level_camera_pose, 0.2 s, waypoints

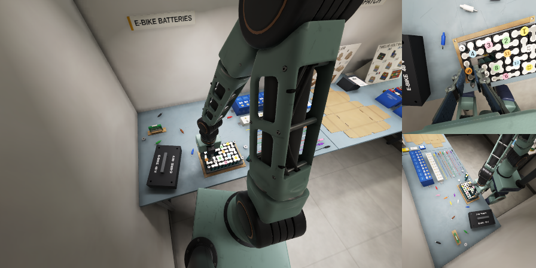R 30 649 297, 0 100 0, 96 0 27, 24. Base. Camera 751, 0 83 56, 100 0 0
R508662324500600500596500527024 B500500500

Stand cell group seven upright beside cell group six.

R513656325500600500594500533033
